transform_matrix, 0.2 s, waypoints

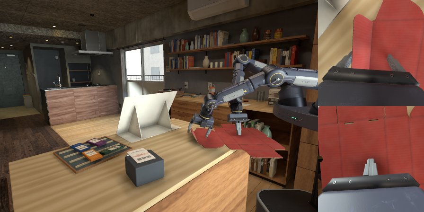R 465 16 818, 0 42 -91, 100 -1 -1, 0. L 726 53 836, 24 -35 -91, -97 2 -26, 101. Base. Camera 905 1087 1206, 5 -98 -19, -100 -4 -2
right matrix: 0.013 1.000 -0.001 0.465 0.905 -0.012 0.425 0.016 0.425 -0.006 -0.905 0.818; gripper: 0.000
left matrix: -0.103 -0.966 0.237 0.726 -0.938 0.015 -0.345 0.053 0.330 -0.258 -0.908 0.836; gripper: 0.101
base: 0.000 0.000 0.000

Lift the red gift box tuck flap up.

right matrix: 0.013 1.000 0.001 0.465 0.907 -0.012 0.421 0.016 0.421 -0.005 -0.907 0.812
left matrix: -0.100 -0.966 0.237 0.730 -0.938 0.012 -0.348 0.053 0.333 -0.257 -0.907 0.838; gripper: 0.100
